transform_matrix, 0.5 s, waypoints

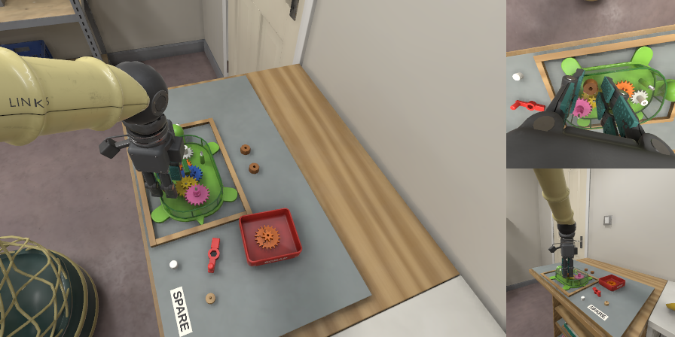R 695 -202 81, 0 0 -100, 54 84 0, 32. Camera 668 -559 594, 32 49 -81, 88 -48 6
matrix: -0.844 0.536 0.005 0.695 0.536 0.844 0.002 -0.202 -0.003 0.004 -1.000 0.081; gripper: 0.032

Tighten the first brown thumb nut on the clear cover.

matrix: -0.877 -0.481 0.007 0.695 -0.481 0.877 0.007 -0.202 -0.009 0.003 -1.000 0.080
